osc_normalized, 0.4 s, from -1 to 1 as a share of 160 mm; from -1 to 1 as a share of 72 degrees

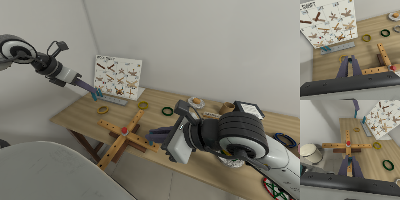R 321 149 163, 5 72 -69, 100 -6 0, 14. L 352 517 220, 56 5 -83, 8 -100 -1, 14. Base. Head 31 39. Camera 143 45 498, 66 41 -63, 52 -85 0

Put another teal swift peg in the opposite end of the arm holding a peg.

[0.000, 0.000, 0.000, 0.000, 0.000, 0.000, 1.00, -0.211, -0.419, -0.229, 0.000, 0.003, -0.284, 1.00, 0.000, 0.000, 0.000, 0.000, 0.000]
